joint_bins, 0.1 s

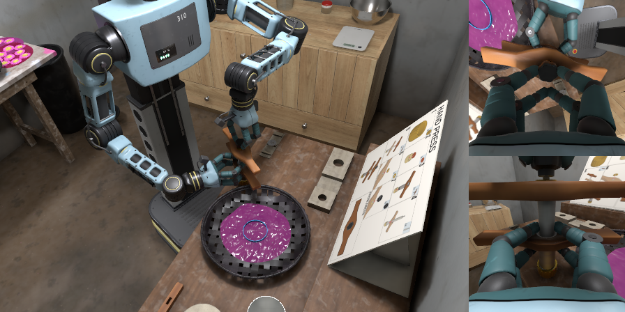R joints -10 13 -12 91 108 -59 -13, 414 -32 887, 34 94 0, 94 -34 0, 16, tips 18 -16 129, 19 16 130, -19 20 131, -19 -20 130. L joints 73 16 -78 97 75 -98 71, 420 -10 986, -1 -2 -100, -99 13 1, 22, tips 18 21 129, 19 -18 130, -19 -3 125, -19 6 126. Torso joints 757. Base. Camera 1025 -522 1745, -55 42 -72, 67 74 -8

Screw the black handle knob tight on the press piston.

128 128 128 128 128 128 128 3 128 128 128 128 128 128 128 128 128 128 128 128 131 126 126 123 130 130 81 17 128 128 128 128 128 128 128 128 128 128 128 129 128 128 128 128
